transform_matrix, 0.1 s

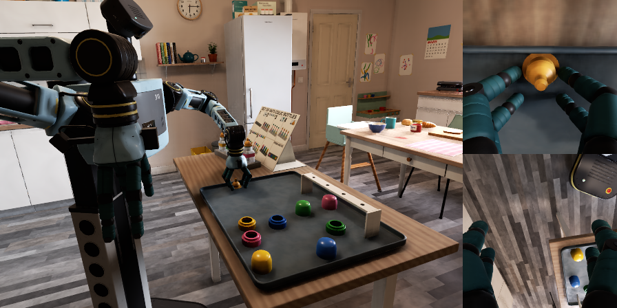R 292 -449 293, 0 0 -100, -34 94 0, 112, tips 19 -66 131, 19 66 131, -19 66 131, -19 -66 131. L 326 266 23, 0 0 -100, 87 50 0, 40, tips 18 28 131, 19 -28 131, -19 -28 131, -19 28 131. Base. Camera 527 -804 492, -19 94 -29, 98 19 -5
right matrix: -0.941 -0.339 0.001 0.292 -0.339 0.941 -0.003 -0.449 0.000 -0.004 -1.000 0.293; gripper: 0.112; thumb: 0.019 -0.066 0.131; index: 0.019 0.066 0.131; middle: -0.019 0.066 0.131; ring: -0.019 -0.066 0.131
left matrix: -0.502 0.865 -0.002 0.326 0.865 0.502 0.000 0.266 0.001 -0.002 -1.000 0.023; gripper: 0.040; thumb: 0.018 0.028 0.131; index: 0.019 -0.028 0.131; middle: -0.019 -0.028 0.131; ring: -0.019 0.028 0.131
base: 0.000 0.000 0.000

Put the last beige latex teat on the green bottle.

right matrix: -0.941 -0.339 0.003 0.292 -0.339 0.941 -0.004 -0.449 -0.001 -0.004 -1.000 0.293
left gripper: 0.013; thumb: 0.018 0.017 0.131; index: 0.019 -0.017 0.131; middle: -0.019 -0.017 0.131; ring: -0.019 0.017 0.131
